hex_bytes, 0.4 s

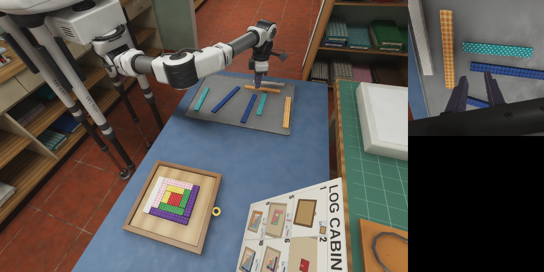R 190 554 751, -1 100 0, -6 0 -100, 28. Base. Camera 638, -7 77 64, 100 9 0

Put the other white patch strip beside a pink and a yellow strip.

A9B46F84D81B801A58BE7800800800
